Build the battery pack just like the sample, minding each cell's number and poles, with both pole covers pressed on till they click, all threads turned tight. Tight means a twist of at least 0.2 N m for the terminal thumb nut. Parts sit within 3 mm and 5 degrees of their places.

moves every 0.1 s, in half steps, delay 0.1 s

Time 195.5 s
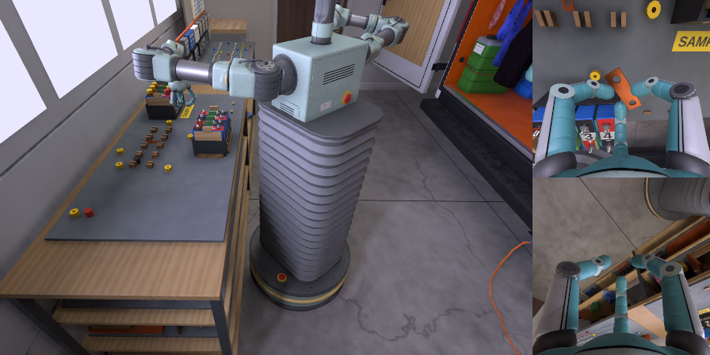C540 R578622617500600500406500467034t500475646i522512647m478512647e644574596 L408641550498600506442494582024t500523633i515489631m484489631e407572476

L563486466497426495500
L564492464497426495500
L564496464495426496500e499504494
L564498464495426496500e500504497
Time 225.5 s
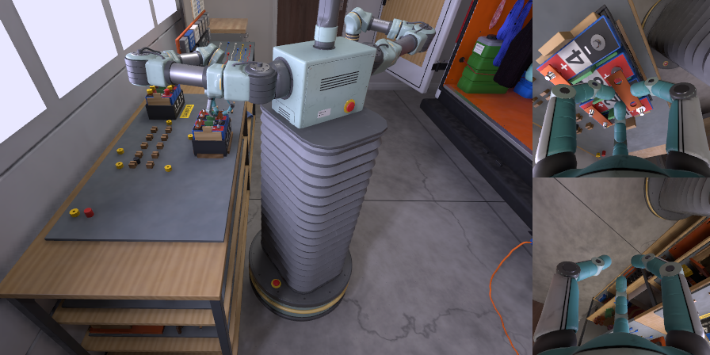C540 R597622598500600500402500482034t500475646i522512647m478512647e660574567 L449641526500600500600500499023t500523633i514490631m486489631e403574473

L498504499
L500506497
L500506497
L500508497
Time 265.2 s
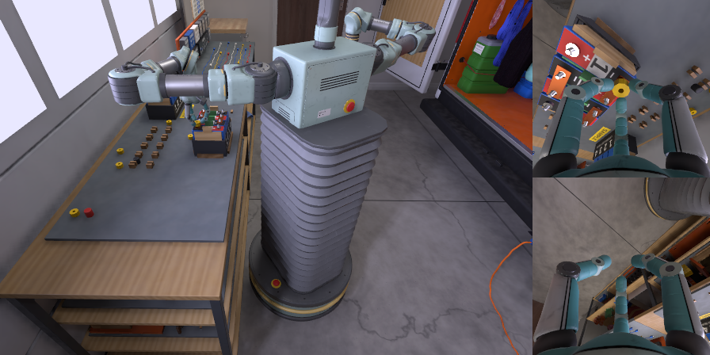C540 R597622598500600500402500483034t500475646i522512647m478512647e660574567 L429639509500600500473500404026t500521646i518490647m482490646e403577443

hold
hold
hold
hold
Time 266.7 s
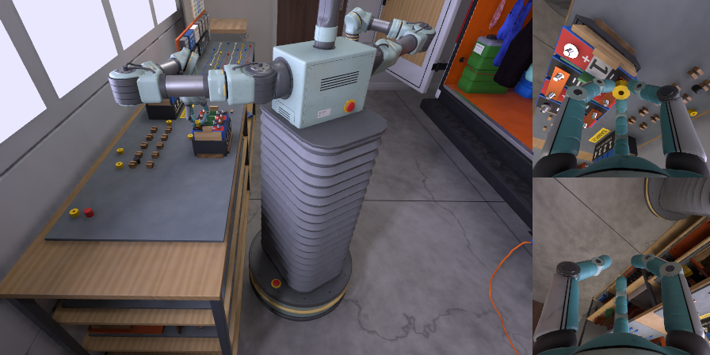C540 R597622598500600500402500482034t500475646i522512647m478512647e660574567 L429639509500600500446500416021t500518646i516491646m484491646e403577443

L500498497500654500500t500494498i493505497m507503497
L501496498500658500500m508504496e501482506
L501498498500660500500t500493497i492506496m510505496
L501498498500660500500t500492496i490507495m511505495
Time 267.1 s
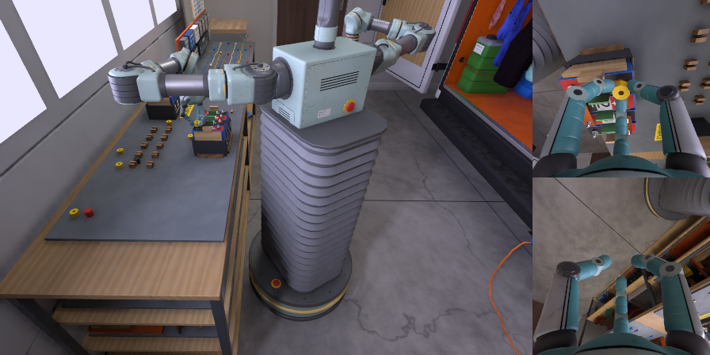C540 R597622598500600500402500482034t500475646i522512647m478512647e660574567 L429639509500600500401500484021t500518647i516490647m484491646e403575444

L501498498500662500500m511506495
L501498498500660500500
L501498498500660500500
L501498498500660500500m511505495e501484506
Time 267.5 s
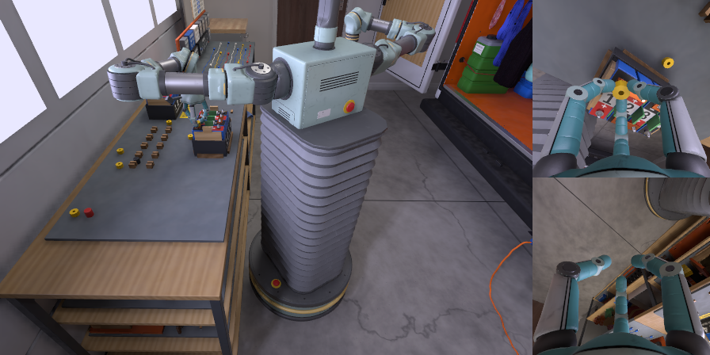C540 R597622598500600500402500482034t500475646i522512647m478512647e660574567 L429640509500600500424500565021t500518646i516491646m484491646e403574444

L501498498500662500500
L500498497500662500500
L501498496500660500500
L501498496500660500500
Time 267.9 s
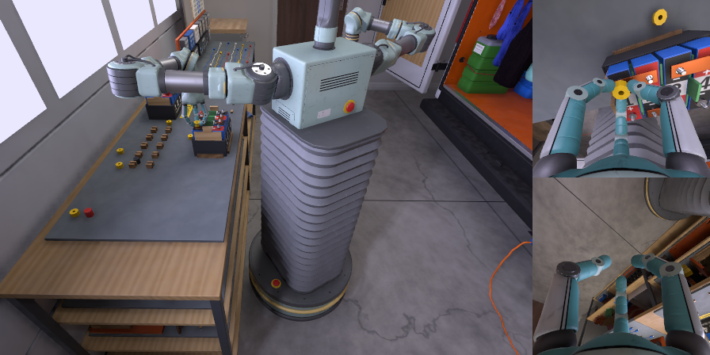C540 R597622598500600500402500483034t500475646i522512647m478512647e660574567 L429640509500600500512500599021t500519646i516491646m484491646e403571444

L501498496500660500500e500484500
L500498497500660500500
L501496498500660500500
L501498498500660500500
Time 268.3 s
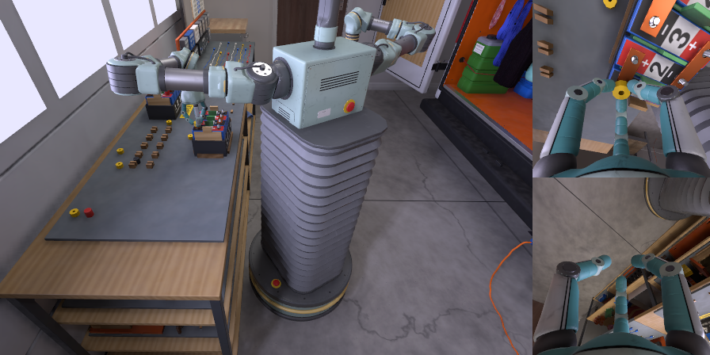C540 R597622598500600500402500483034t500475646i522512647m478512647e660574567 L429640509500600500583500555021t500519646i516491646m484491646e403569444

L500498497500660500500
L500498497500662500500e502484504
L500498497500662500500
L500498497500660500500
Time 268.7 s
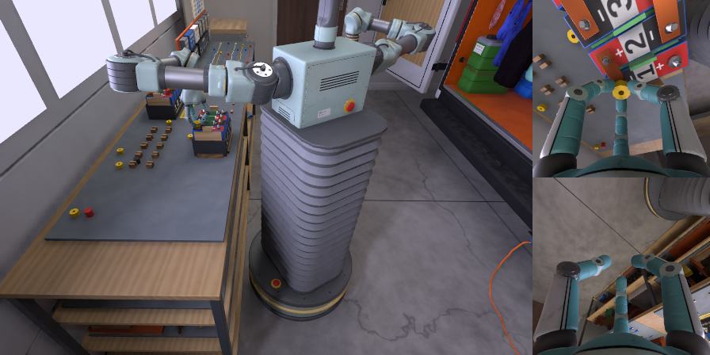C540 R597622598500600500402500483034t500475646i522512647m478512647e660574567 L429640509500600500598500482021t500519646i516491646m484491646e404567444

L500498497500660500500e501498506
L500498497500652500500
L500498497500638500500
L500498497500608500500
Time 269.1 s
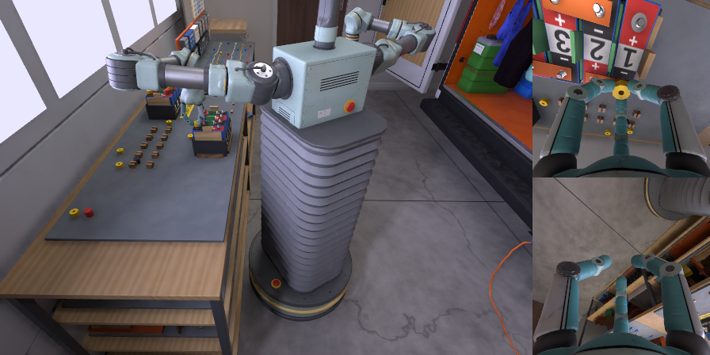C540 R597622598500600500402500483034t500475646i522512647m478512647e660574567 L429640509500600500553500415021t500519646i516491647m484491646e404567444

L500496497500566500500
L500496497500532500500
hold
hold
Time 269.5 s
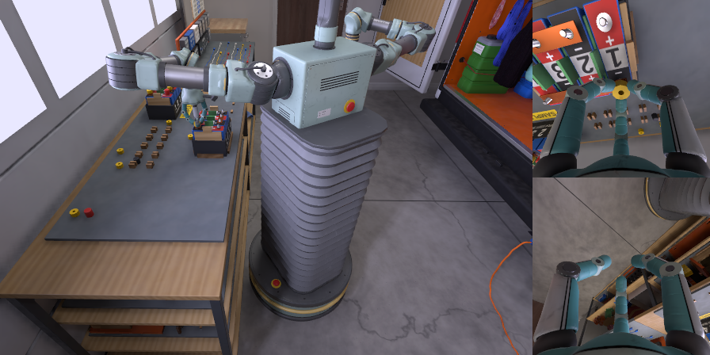C540 R597622598500600500402500483034t500475646i522512647m478512647e660574567 L429640509500600500527500404021t500518646i516491647m484491646e404566444

hold
Lt500494498i492505496m508504497
Lt500498499i497502499m503502499
Lt500501500i501500500m499500500
Lt500502500i501499500m499499500
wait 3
Lt500499500
L501496498
L501490498500496500500
L501484498500486500500
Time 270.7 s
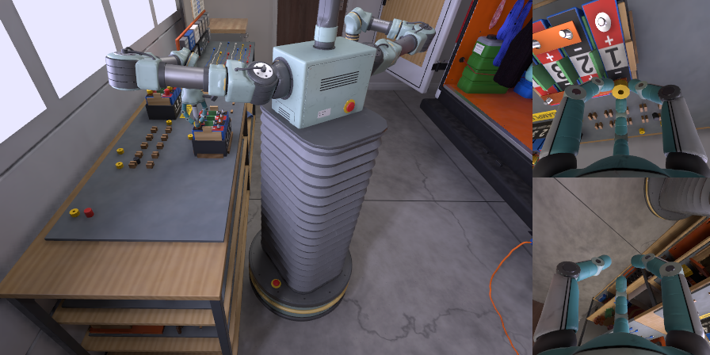C540 R597622598500600500402500483034t500475646i522512647m478512647e660574567 L429639509500600500527500404025t500520647i518490647m483490647e404566444

L501484498500460500500
L500490497500430500500
L500496497500396500500i501500500
L500498497500372500500t500501500m499500500
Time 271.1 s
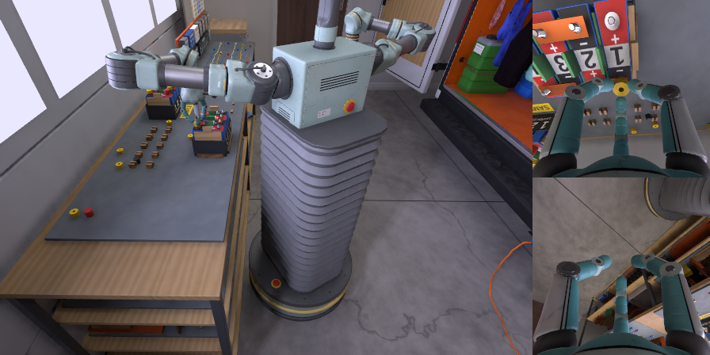C540 R597622598500600500402500483034t500475646i522512647m478512647e660574567 L429638509500600500548500412025t500520646i518490647m483490646e404567444

L501498498500358500500e499506507
L501498498500352500500
L501498498500350500500
L501498498500348500500
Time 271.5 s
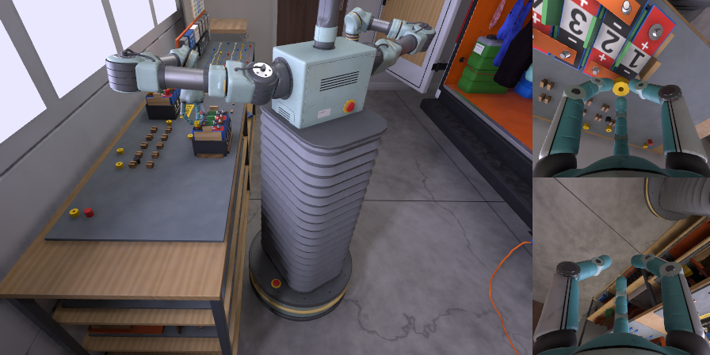C540 R597622598500600500402500483034t500475646i522512647m478512647e660574567 L429638509500600500598500479026t500521647i519490647m482490646e404568444

L500498497500348500500
L500498497502348501500
L500498497502348501500e498508499
L501498498502348501500
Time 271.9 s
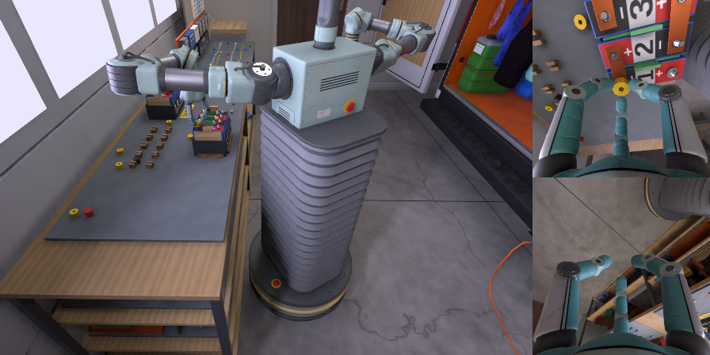C540 R597622598500600500402500482034t500475646i522512647m478512647e660574567 L429638509500600500587500549026t500521647i519490647m482490647e403571444

L501498498500348500500
L501498498500348500500
L500498497500348500500
L500498497500348500500e498506499
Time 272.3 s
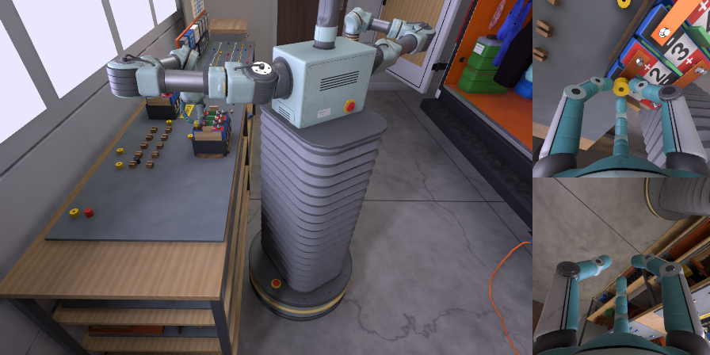C540 R597622598500600500402500482034t500475646i522512647m478512647e660574567 L429638509500600500524500597026t500521647i519490647m482490647e403572444

L500498497500348500500
L501498498502350501500
L501504498502362501500
L501512498502380501500
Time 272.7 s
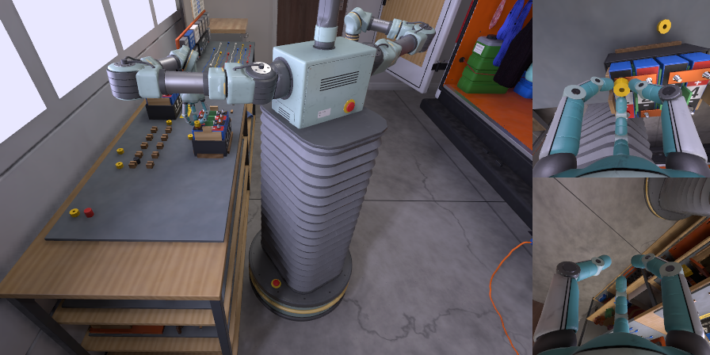C540 R597622598500600500402500483034t500475646i522512647m478512647e660574567 L429638509500600500445500583026t500521647i519490647m482490647e403574444

L501512498500418500500
hold
hold
hold
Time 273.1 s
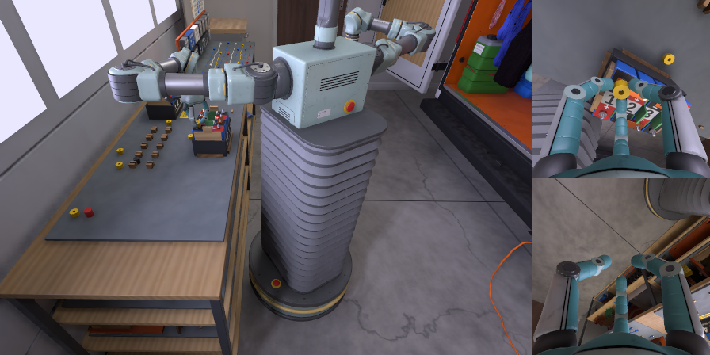C540 R597622598500600500402500483034t500475646i522512647m478512647e660574567 L429640509500600500414500552027t500521647i519490647m482490647e403575444

hold
hold
Lt500495500i495502500m504502500
hold
Lt500497500i495503500m504502500
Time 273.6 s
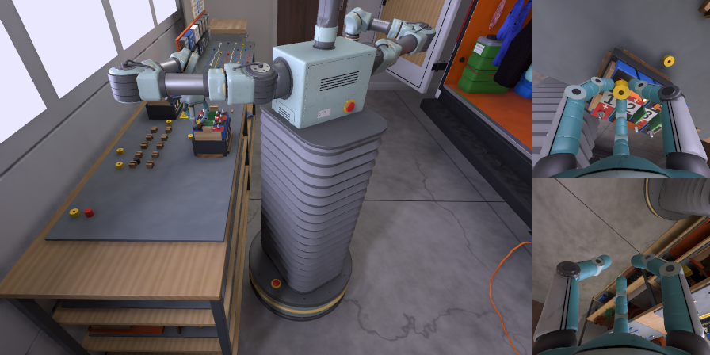C540 R597622598500600500402500482034t500475646i522512647m478512647e660574567 L429640509500600500414500551023t500519647i517490647m483490647e403575444

Lt500496498i494503497m505503498
Lt500488494i485509491m514509492
Lt500481490i476513484m523513485
L501498498501516498500t500479489i475514483m525514483
L501496498500544500500
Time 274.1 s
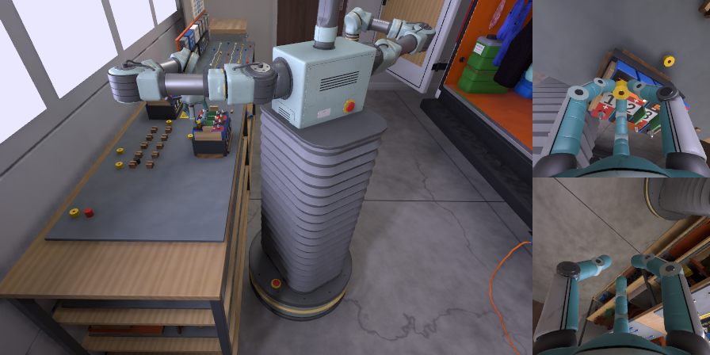C540 R597622598500600500402500482034t500475646i522512647m478512647e660574567 L429640509500600500415500552020t500518646i515492646m484491646e403575444

L501496498500578500500
L501496498500608500500
L501496498500628500500e501486506
L502496497500636500500
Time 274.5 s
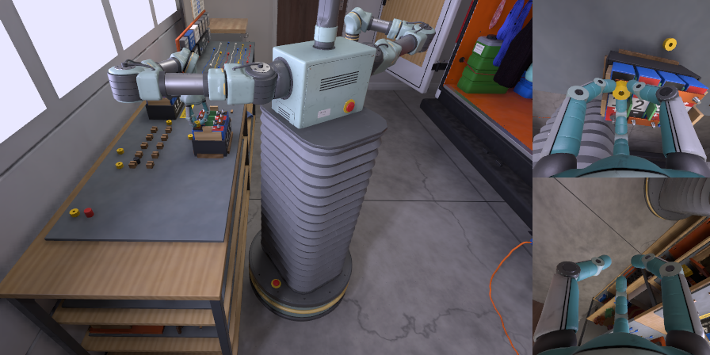C540 R597622598500600500402500482034t500475646i522512647m478512647e660574567 L429640509500600500450500586019t500517646i515492646m484491646e403574444

L502496497500640500500
L502496497500642500500
L502496497500642500500
L502496497500642500500e500486503
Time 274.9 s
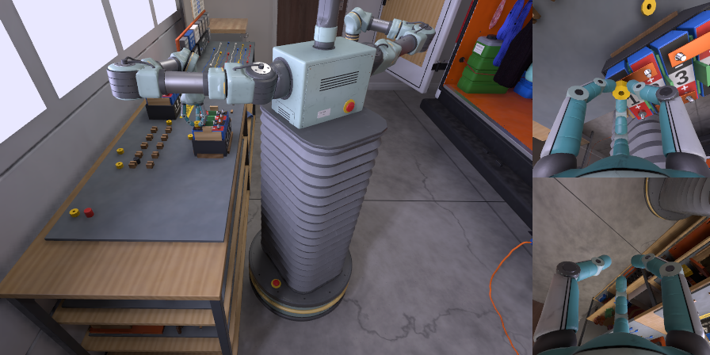C540 R597622598500600500402500483034t500475646i522512647m478512647e660574567 L429640509500600500533500595019t500517646i515492646m484491646e403573444

L502496497500642500500
L501496498500642500500
L500496497500642500500
L500496497500642500500
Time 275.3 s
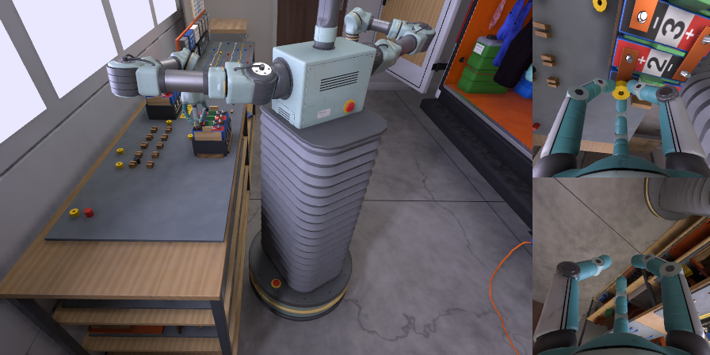C540 R597622598500600500402500483034t500475646i522512647m478512647e660574567 L429640509500600500584500554019t500517646i515492646m484491646e403571444

L500496497500642500500e500486503
L500496497500642500500
L500496497500634500500
L500496497500622500500
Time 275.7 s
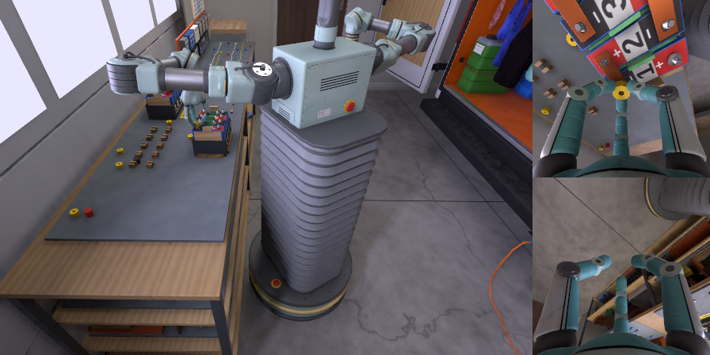C540 R597622598500600500402500483034t500475646i522512647m478512647e660574567 L429640509500600500596500472019t500518646i514491646m483492646e403569444

L500496497500594500500
L500496497500560500500
Li480518485m528510483
Li481520485m529508483
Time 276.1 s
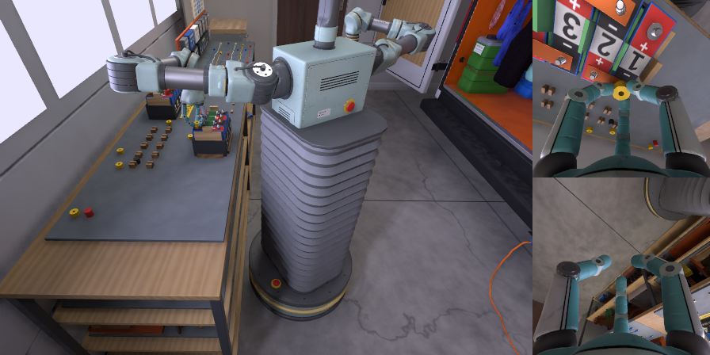C540 R597622598500600500402500482034t500475646i522512647m478512647e660574567 L429640509500600500582500443019t500517646i511487646m482496646e403568444

hold
Li483522485m530506483
L498496499502502501500
L498496499502514501500t499481490i483523485m530504483
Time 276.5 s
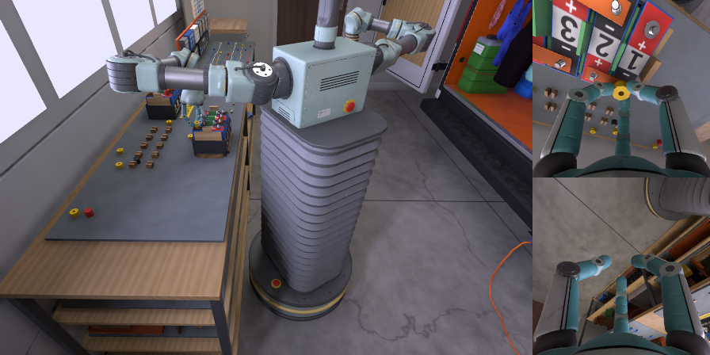C540 R597622598500600500402500482034t500475646i522512647m478512647e660574567 L429640509500600500581500442019t500517646i512488646m482496646e403568444

L498496499502530501500
L498496499500546500500e501488506
L498496499500556500500t499481489i483524484m531503483
L498496499500562500500
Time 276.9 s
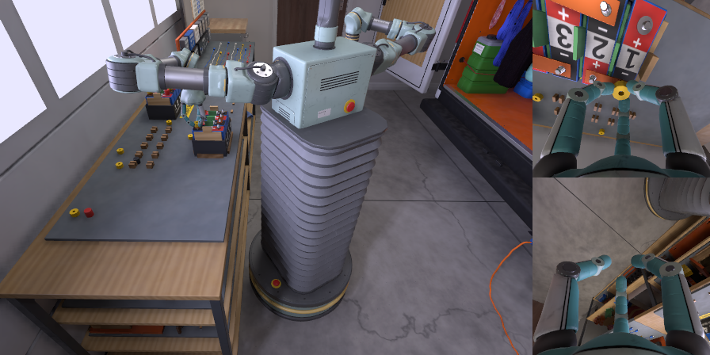C540 R597622598500600500402500482034t500475646i522512647m478512647e660574567 L429640509500600500569500427019t500517646i512488646m482496646e404568444

L498496499500566500500t499481490i484525484m531502483
L500496497502562501500
L500496497500554500500t499481490i484527484m532500483
L500496497500538500500
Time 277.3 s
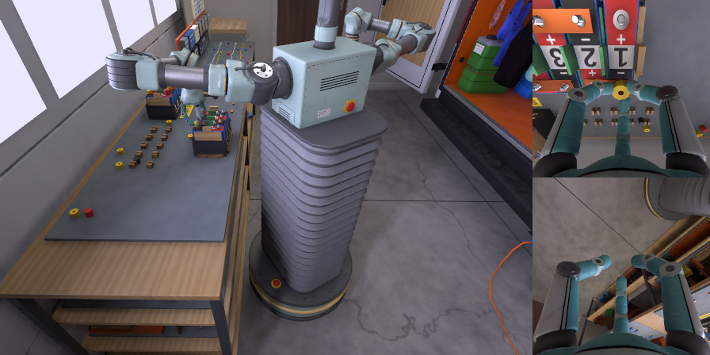C540 R597622598500600500402500483034t500475646i522512647m478512647e660574567 L429640509500600500542500409019t500517646i512487646m483496646e404567444

Lt499481490i485529483m532498483
Lt499481490
Lt499481490i485530483m532497483
Lt499481490
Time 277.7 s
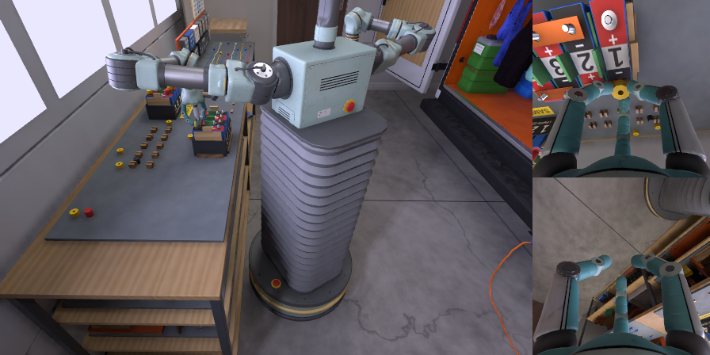C540 R597622598500600500402500482034t500475646i522512647m478512647e660574567 L429640509500600500534500406019t500517646i513487646m483496646e404567444

Lt498481490m532496483
Lt498481490i485530482
Lt498481490
L501494498t498481490
Lt498481490
Lt498481490
Lt498482490
Lt498482490
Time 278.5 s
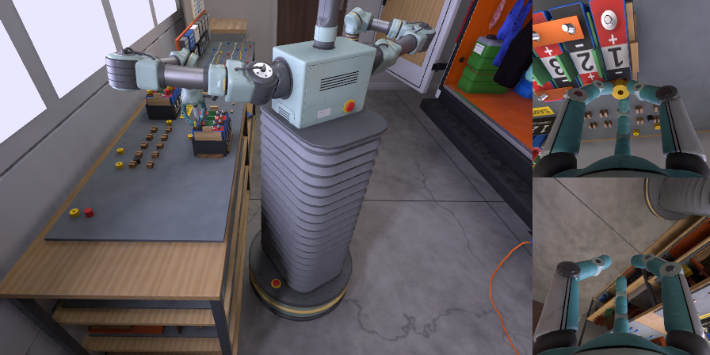C540 R597622598500600500402500482034t500475646i522512647m478512647e660574567 L429640509500600500534500406019t500517646i513488646m484496646e404567444

Lt498481490
Lt498481490
Lt499490495i488513492m516503492
Lt500501500i499500500m500501500
Lt500502500i501500500m499499500
L501494498t500503500i503500500m498497500
Lt500503500i504499500m498497500
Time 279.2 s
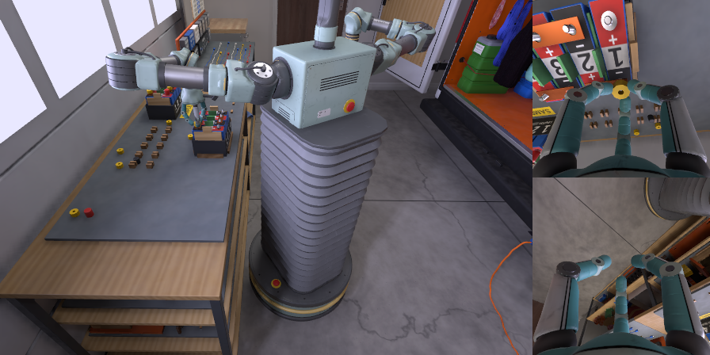C540 R597622598500600500402500483034t500475646i522512647m478512647e660574567 L429640509500600500533500406024t500520646i515486647m480495646e404566444

Lt500506500i507499500m496494500
Lt500505500i507500500m496493500
Lm498494500
Li503501500
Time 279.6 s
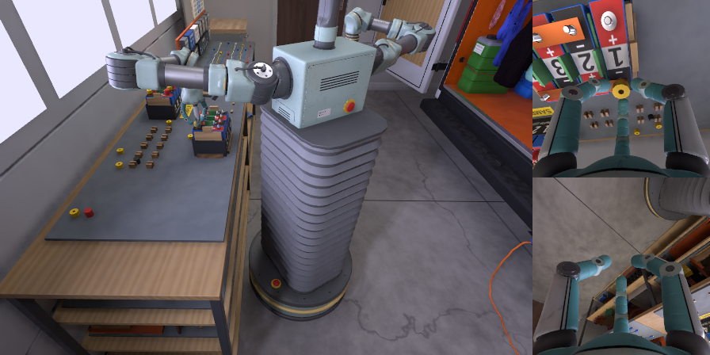C540 R597622598500600500402500483034t500475646i522512647m478512647e660574567 L429639509500600500533500406035t500525646i521486647m477489646e404566444

Li501501500
Lm500499501
L501496498
L501492498
L501486498
L500480497
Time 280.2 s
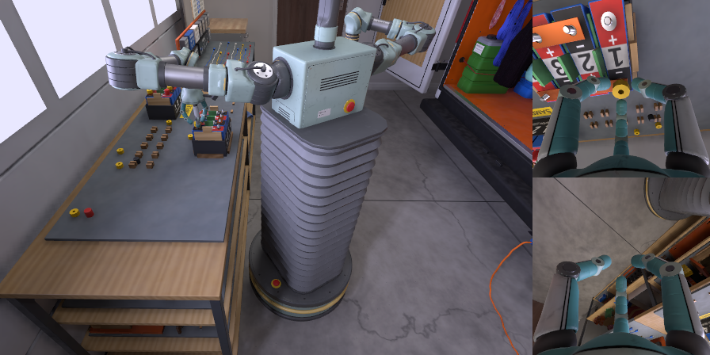C540 R597622598500600500402500483034t500475646i522512647m478512647e660574567 L429639509500600500533500406036t500525646i522487647m477487647e404566444

L500474497
L494468495502490501500
L483462492500474500500
L470466486500448500500
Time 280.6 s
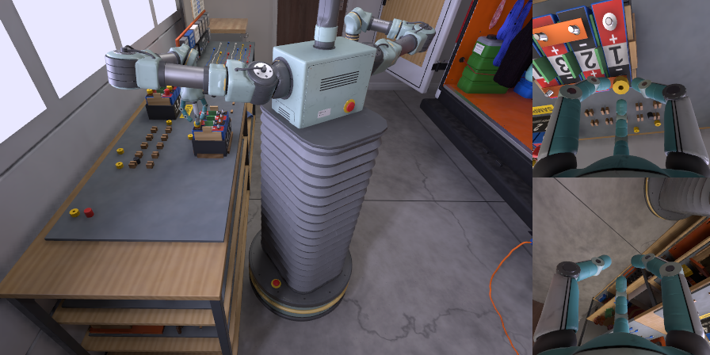C540 R597622598500600500402500482034t500475646i522512647m478512647e660574567 L429635508500600500535500406036t500525646i522487647m477487647e404565443

L454478481500424500500
L443494478500406500500
L437508476500398500500
L436516475500394500500
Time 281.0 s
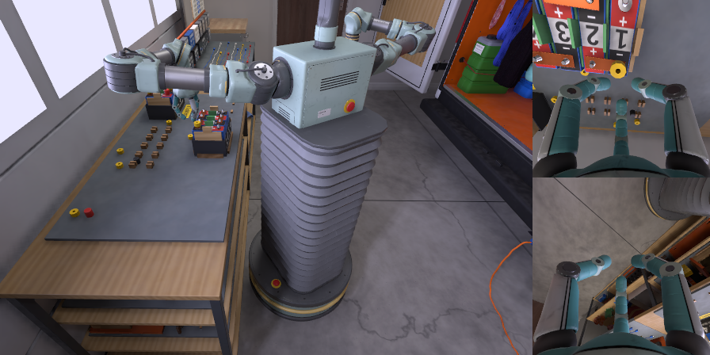C540 R597622598500600500402500482034t500475646i522512647m478512647e660574567 L422632506500600500569500428036t500525646i522487647m477487647e405568437

L434520473500394500500e506518467
L434522473500392500500
L436524475499392502500
L436524475499392502500
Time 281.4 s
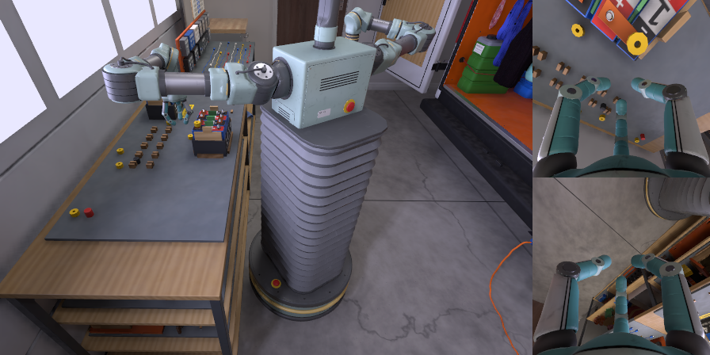C540 R597622598500600500402500483034t500475646i522512647m478512647e660574567 L411636502501600500597499478036t500525646i522487647m477487647e406571432

L437526473499394502500
L436526475502394501500
L436524475502394501500
L436524475502392501500
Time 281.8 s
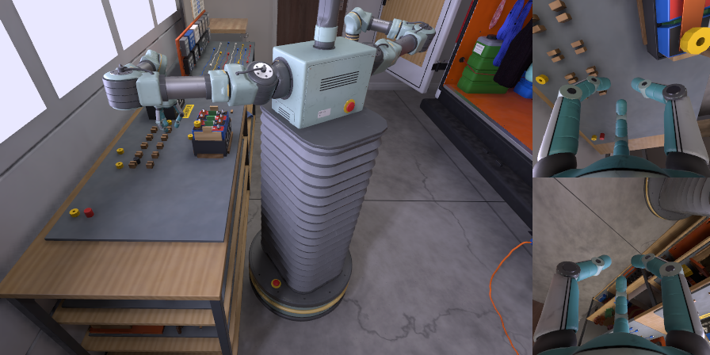C540 R597622598500600500402500483034t500475646i522512647m478512647e660574567 L401640499500600500594500535036t500525646i522487647m477487647e407575428

L436524475500392500500
L436526475500392500500
L437526473500392500500
L436526475499394502500
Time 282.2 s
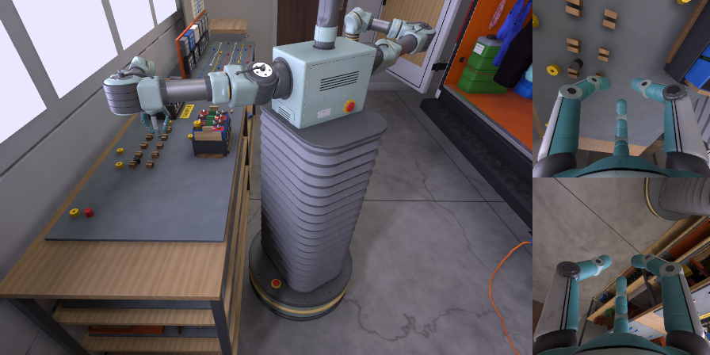C540 R597622598500600500402500483034t500475646i522512647m478512647e660574567 L390644495501600500558500581036t500525646i522487647m477487647e407577427

L436524475499394502500
L436524475499394502500
L436524475502392501500
Re496498502 L437524476502392501500e496498512
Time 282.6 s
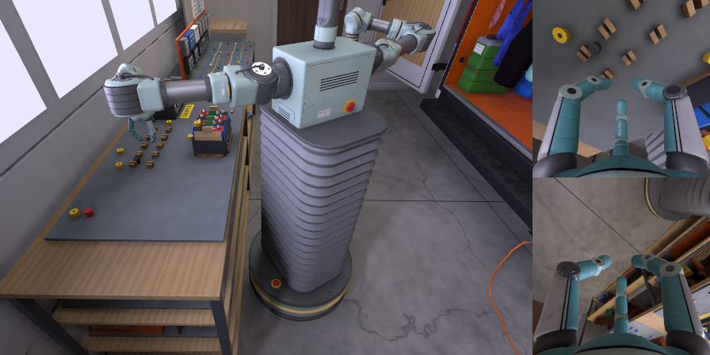C540 R597622598500600500402500482034t500475646i522512647m478512647e660574567 L380649491500600500504500600036t500525646i522487647m477487647e407578427

L436526475502392501500e495496516
L436524475499394502500
L436524475499394502500
L437524476499392502500
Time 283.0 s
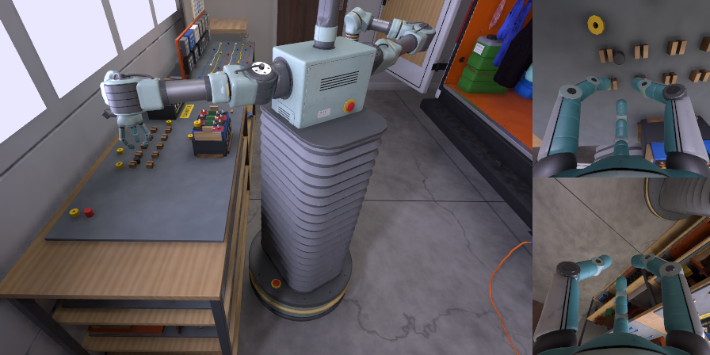C540 R597622598500600500402500482034t500475646i522512647m478512647e660573567 L370653487500600500448500585036t500525646i522487647m477487647e406577430

L437524476502392501500
L437524476502392501500
L437526473500392500500
L440524476500398500500
